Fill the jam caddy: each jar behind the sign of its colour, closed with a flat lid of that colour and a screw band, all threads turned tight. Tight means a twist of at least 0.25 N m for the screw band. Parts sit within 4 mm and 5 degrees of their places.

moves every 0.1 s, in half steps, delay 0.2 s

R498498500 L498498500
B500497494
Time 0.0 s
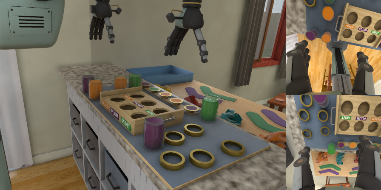C519 R541527439500600501438499579126t500425645i523574647m500574647r477574647e529434368 L460521499500600500562500422126t500576645i523426647m500426647r477426647e401428541

B501491481
B501485468
B501484467
L505498489 B501489478
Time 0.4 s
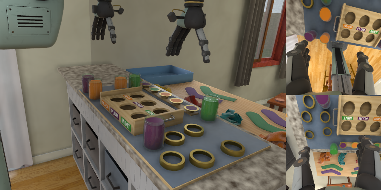C519 R543526430500600500442500582126t500425645i523574647m500574647r477574647e528434359 L466521495500600499558499419126t500576645i523426647m500426647r477426647e410428538

hold
hold
hold
hold
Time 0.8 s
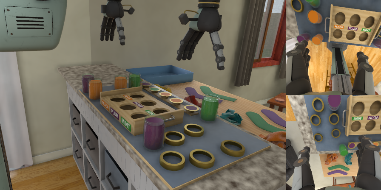C519 R548527420500600501446499584126t500425645i523574647m500574647r477574647e528434352 L473521488500600500555500416126t500576645i523426647m500426647r477426647e417428536

hold
R505502489
hold
hold
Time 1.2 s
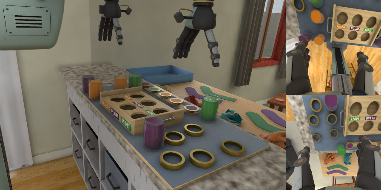C519 R546527422500600500446500584126t500425645i523574647m500574647r477574647e528434352 L472521489500600500555500417126t500576645i523426647m500426647r477426647e417428536

hold
hold
R496498501
R501498496
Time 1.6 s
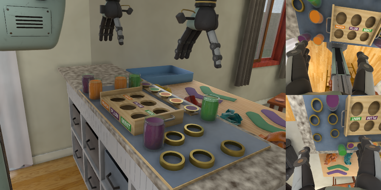C519 R547527422500600501446499584126t500425645i523574647m500574647r477574647e528434352 L472521489500600500555500417126t500576645i523426647m500426647r477426647e417428536

R504496491
R507492487500502498500
R508490483499504496500
R511488478499504496500e492490490
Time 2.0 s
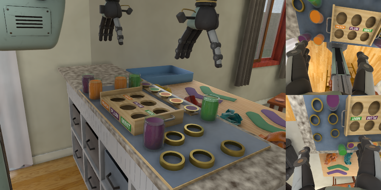C519 R547526421500600501446499584126t500425645i523574647m500574647r477574647e528434351 L472521489500600500555500417126t500576645i523426647m500426647r477426647e417428536

R514486474499504496500e488486487
R517484471501504496500e487486483
R518484467501504494500e486488479
R521482462499506494500e485488476
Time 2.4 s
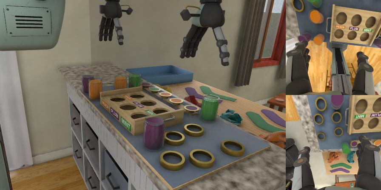C519 R551524415503600500449501586126t500425645i523574647m500574647r477574647e525432347 L472521489500600500555500417126t500576645i523426647m500426647r477426647e417428536

R520480457499506494500e483488476
R521478453501508494500e480488471
R519478449501508494500e477488466
R518478447501508494500e477490466
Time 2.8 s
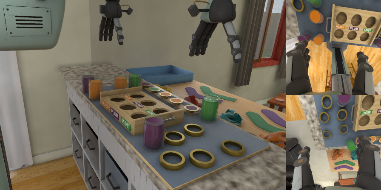C519 R556520406508600501453503588126t500425645i523574647m500574647r477574647e521429339 L472521489500600500555500417126t500576645i523426647m500426647r477426647e417428536

R516480444501508494500e475492464
R515482442501508494500e474494461
R513482441503508495500e472498459
R509484441505508495500e471502457
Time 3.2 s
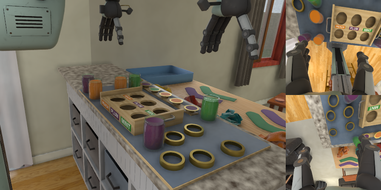C519 R560516395511599501458504591126t500425645i523574647m500574647r477574647e516428332 L472521489500600500555500417126t500576645i523426647m500426647r477426647e417428536

R507488442505510497500e471504457
R503492441505508497500e470508459
R500496445507508497500e471512457
R498500446506506499500e471516457
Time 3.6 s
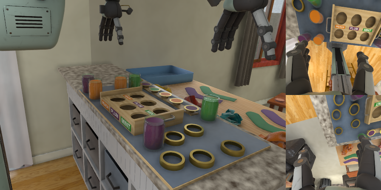C519 R563513382514599504464501593126t500425645i523574647m500574647r477574647e509429322 L472521489500600500555500417126t500576645i523426647m500426647r477426647e417428536

R494506445506506499500e472520459
R490514444504504499500e472524459
R487518446504504501500e474526461
R484524449e477530464
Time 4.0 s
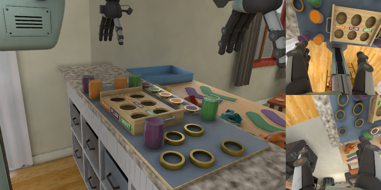C519 R563515370515598509468496595126t500425645i523574647m500574647r477574647e502433311 L472521489500600500555500417126t500576645i523426647m500426647r477426647e417428536

R481530455503500503500e481534467
R478536462503498503500e482536469
R476538470503496503500e486540472
R474542478505494505500e491548476
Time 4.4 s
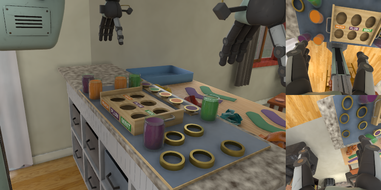C519 R560522359514598512469492595126t500425645i523574647m500574647r477574647e495442300 L472521489500600500555500417126t500576645i523426647m500426647r477426647e417428536

R472544488505492505500e493548478
R472544496505490505500e498548483
R472544506505488505500e505552487
R473544512505486505500e508554490
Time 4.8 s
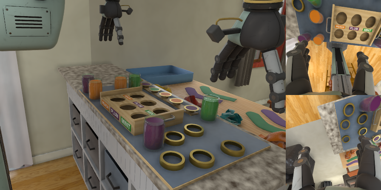C519 R555532356509598517464487592126t500425645i523574647m500574647r477574647e493452295 L472521489500600500555500417126t500576645i523426647m500426647r477426647e417428536

R473542519505484505500e511550494
R472540525503482503500e515550499
R471536528503480503500e516546501
R472534533503478503500e520544504
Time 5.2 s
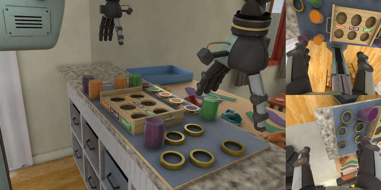C519 R549541359503598521454483587126t500425645i523574647m500574647r477574647e494462293 L472521489500600500555500417126t500576645i523426647m500426647r477426647e417428536

R474530535503478503500e523538509
R476528536502478502500e526534510
R478524534500476500500e528528514
R478520534500474500500e529522517
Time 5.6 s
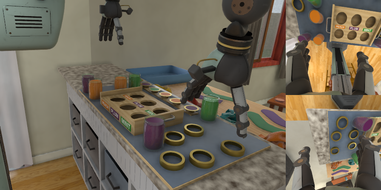C519 R544548366498597523442480579126t500425645i523574647m500574647r477574647e497469294 L472521489500600500555500417126t500576645i523426647m500426647r477426647e417428536

R479518532500476500500e529518517
R481516531498476498500e529516519
R484512527498476498500
R485510523497476497500
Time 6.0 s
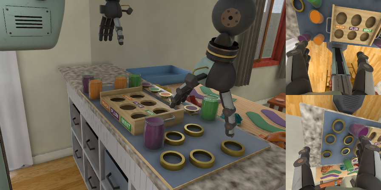C519 R540553374494597522426481565126t500425645i523574647m500574647r477574647e504474298 L472521489500600500555500417126t500576645i523426647m500426647r477426647e417428536

R487508522497476495500
R488506518495476495500e522504519
R491504514495478495500e524494522 Le502498500
R494502511495480495500e520490519
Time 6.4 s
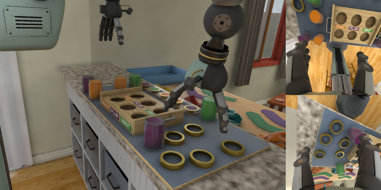C519 R538556378493598519417484553126t500425645i523574647m500574647r477574647e507476301 L472521489500600500555500417126t500576645i523426647m500426647r477426647e417428536

R494500509493478494500e524486522 Le500500500
R495498505493480494500e520488521
R498498502493482496500
R496498499493484496500e517486516 Le500500500
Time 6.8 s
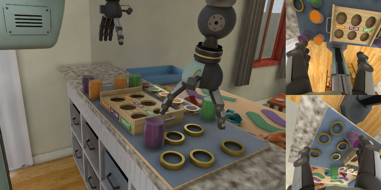C519 R537556380494599513408490538126t500425645i523574647m500574647r477574647e512474305 L472521489500600500555500417126t500576645i523426647m500426647r477426647e417428536

R498498498493486494500
R500494498493488494500
R499496496493488496500e512484513
R501496496495490497500
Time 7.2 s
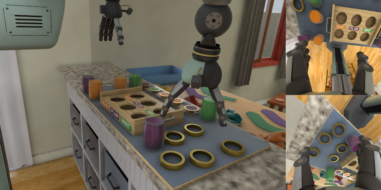C519 R537556379496600507404494528126t500425645i523574647m500574647r477574647e515472308 L472521489500600500555500417126t500576645i523426647m500426647r477426647e417428536

R501494496495492497500
R499496496495492497500e508486510
R499496496497492497500
R499494496497494497500
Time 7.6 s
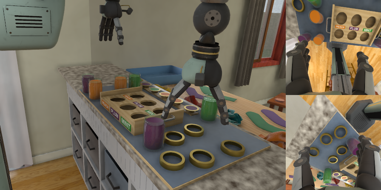C519 R538556378498600502402498521126t500425645i523574647m500574647r477574647e517469310 L472521489500600500555500417126t500576645i523426647m500426647r477426647e417428536

R499496496497496497500
hold
R498498500e503488507
Re503488507
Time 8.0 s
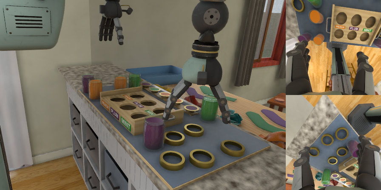C519 R539555377500600500402500518126t500425645i523574647m500574647r477574647e517468310 L472521489500600500555500417126t500576645i523426647m500426647r477426647e417428535

hold
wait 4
R496496501
hold
R496496499
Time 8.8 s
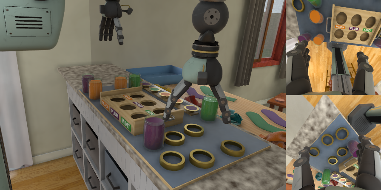C519 R539555377500600500402500518126t500425645i523574647m500574647r477574647e517467310 L472521489500600500555500417126t500576645i523426647m500426647r477426647e417428535

hold
R496498501
R496498501
R493498503t500502500i500498500m500498500r500498500 L495502503500498500500t500497500i500503500m500503500r500503500
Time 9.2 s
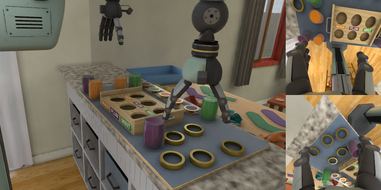C519 R538555377500600500402500518126t500425645i523574647m500574647r477574647e517467310 L472521489500600500555500417126t500576645i523426647m500426647r477426647e417428535

R488498510t500506500i500494500m500494500r500494500 L488508510500492500500t500494500i500506500m500506500r500506500
R479500520t500509500i500491500m500491500r500491500 L475516519500486500500t500491500i500509500m500509500r500509500
R466504533498502500500t500510500i500490500m500490500r500490500 L462530535500480500500t500490500i500510500m500510500r500510500
R455506547t500510500i500490500m500490500r500490500 L451544547500476498500t500490500i500510500m500510500r500510500
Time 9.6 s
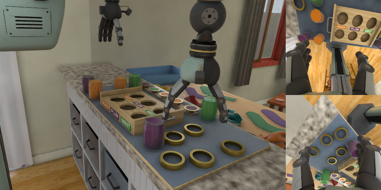C519 R536555379500600500402500518120t500430645i523567647m500567647r477567647e518466311 L470523491500600500560500420119t500570645i523433647m500433647r477433647e415430537

R445508555500502500500t500508499i500490499m500490499r500490499 L443554555500474498500t500492500i500510500m500510500r500510500
R442510561500504500500t500506499i500496499m500496499r500496499 L438560558500476500500t500494500i500504500m500504500r500504500
R440512560t500506500i500496500m500496500r500496500 L436562558500476500500t500494500i500504500m500504500r500504500
R442516557500502500500t500502501i500496500m500496500r500496500 L438562558500474500500t500499501i500503500m500503500r500503500e430554532
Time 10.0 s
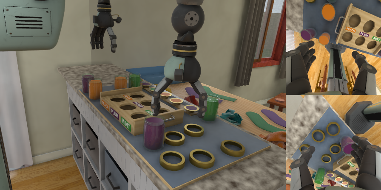C519 R526557391500600499402500520098t500440645i523556646m500556646r477556646e525462322 L459535502500600500574500432098t500560646i523444647m500444647r477444647e403439546

R453524547t500496500i500499500m500499500r500499500 L440562557500474500500t500504500i500500499m500500499r500500499e429554525
R466528535502502500500t500499499i500499500m500499500r500499500 L441564555500474500500t500501499i500501500m500501500r500501500e426558521
R479524520t500503499 L441566555502474498500t500496499e428560513
R488514508500502500500t500514501i500493501m500493501r500493501 L446564550502476498500t500487501i500507501m500507501r500507501e431556507
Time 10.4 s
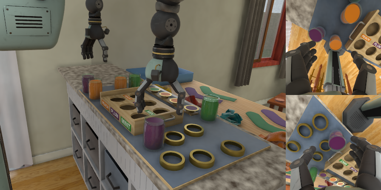C519 R516563402500600499402500522096t500440645i523554646m500554646r477554646e533460338 L445549515500600499585500448097t500560646i523445646m500445646r477445646e387452552

Rt500503500i500501500m500501500r500501500 L454556543500476500500t500499499i500501500m500501500r500501500e438548503
Ri500501500m500501500r500501500 L462546535500476500500t500498500i500501500m500501500r500501500
L476532523502480500500t500502499i500498500m500498500r500498500
R500500498 L488520510502486500500i500498500m500498500r500498500
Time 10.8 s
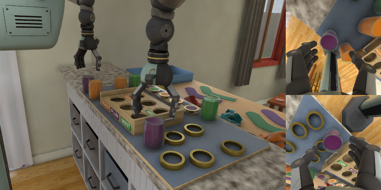C519 R514564403500600499403500523088t500446645i523552647m500552647r477552647e534461341 L435562526500600499593499464088t500554645i523448647m500448647r477448647e372463552

L495508503
hold
hold
hold
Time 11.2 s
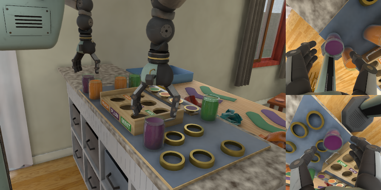C519 R514565403500600499403500523091t500445645i523553647m500553647r477553647e534461341 L433565527500600500596500470090t500555645i523447647m500447647r477447647e370465552

hold
L500496498
R500498498 L501496496
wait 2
R498500498
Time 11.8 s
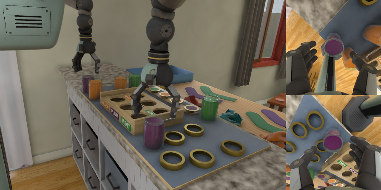C519 R514565403500600499403500523091t500445645i523553647m500553647r477553647e534461340 L433565527500600500595500470090t500555645i523447647m500447647r477447647e371465552

hold
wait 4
L498526500498500498500t500496500i500502500m500502500r500502500e496528501
L500554502497500497500t500493500i500505500m500505500r500505500e493542505
L498558502497500497500t500490500i500509500m500509500r500509500e502538502
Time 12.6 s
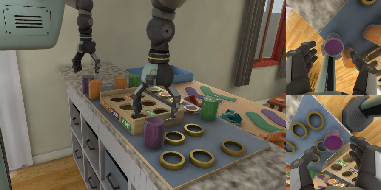C519 R515565403500600499403500523091t500445645i523553647m500553647r477553647e534461340 L434567527501600500595499470090t500554645i523447647m500447647r477447647e370467553

L500542502t500490500i500511500m500511500r500511500e510522502
L498524498i500511500m500511500r500511500
Lt500495500i500511500m500511500r500511500
L498498498t500495500i500511500m500511500r500511500
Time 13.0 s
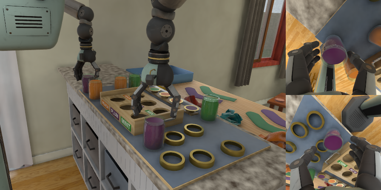C519 R515565403500600499403500523091t500445645i523553647m500553647r477553647e534461340 L433576528501600498595498470071t500545645i523456647m500456647r477456647e371472553

Lt500505500i500507500m500500499r500507500
Lt500494499i500503499m500505499r500503499
Lt500481497i500507498m500511498r500507498
Lt500471494i500511497m500517497r500511497
L498496498m500517497
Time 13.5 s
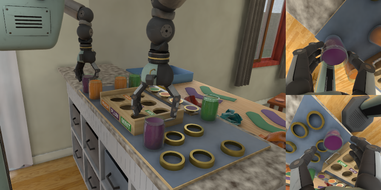C519 R514565403500600499403500523091t500445645i523553647m500553647r477553647e534461340 L433577527502600498595498470064t500543645i523467647m500461647r477468646e371473553

L497486497t500470493i500517497m500524496r500517497
L498470500
L498444500500498500500
L498420498t500470492
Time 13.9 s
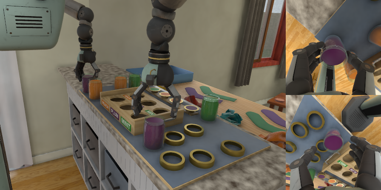C519 R515565403500600499403500523091t500445645i523553647m500553647r477553647e534461340 L433576527502600498595498470061t500540645i523469646m500461647r477469646e370473553

L501402496500496500500e487470493
L506396491500494500500e497462495
L520404474500494500500
L537424451500494502500e562438506
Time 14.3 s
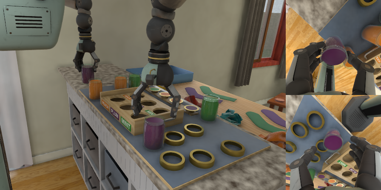C519 R514565403500600499403500523091t500445645i523553647m500553647r477553647e534461340 L434558527502600498596497473061t500541645i523469647m500462647r477470647e366467551

L556454432500494502500e602430504
L567480420500494502500e623436500
L568498413500494500500e633452492
L566504414500494500500e631466484
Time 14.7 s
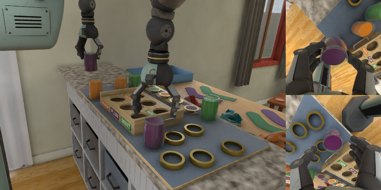C519 R514565403500600499403500523091t500445645i523553647m500553647r477553647e534461340 L441545518502600498597498477061t500541645i523470647m500462647r477470647e377457552

L566508416498494500500e628478475
L566510416498494500500e626486466
L565516418498494498500e622496457
L565524420500494498500e617508454
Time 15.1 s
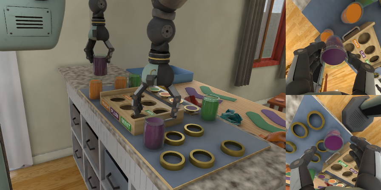C519 R515565403500600499403500523091t500445645i523553647m500553647r477553647e534461340 L459546498501600498598499482061t500541645i523470647m500462647r477470647e413448547

L564528422500494500500e612516447
L562532422498494500500e600522444
L562532422498494498500e593526441
L560532425498494498500e583528438
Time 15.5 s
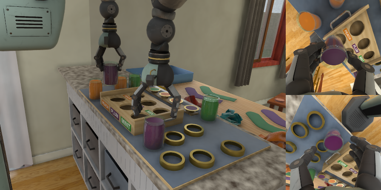C519 R515565403500600499403500523091t500445645i523553647m500553647r477553647e534461340 L473553480501600499599499486061t500541645i523470647m500462647r477470647e438450535

L553532434500494498500
L545530444500494500500
L531522462
L515512479498496498500
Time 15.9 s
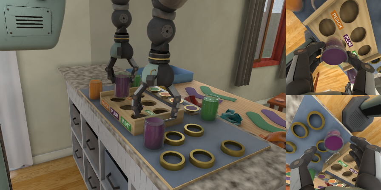C519 R515565403500600499403500523091t500445645i523553647m500553647r477553647e534461340 L485560466501600498600498490061t500541645i523470647m500462647r477470647e452455525

L504504493
hold
hold
hold
